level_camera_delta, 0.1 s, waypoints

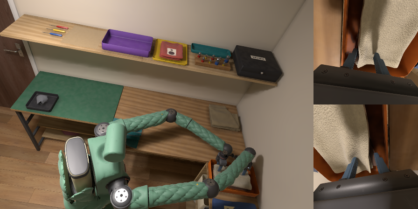R 935 1499 738, 11 96 -25, 13 24 96, 46. L 730 1498 757, 1 97 -24, -10 -24 -96, 46. Base. Camera 1547, 11 73 68, 99 -15 0

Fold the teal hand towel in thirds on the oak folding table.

R500475505500500500500 L500475505500500500500 B500500500
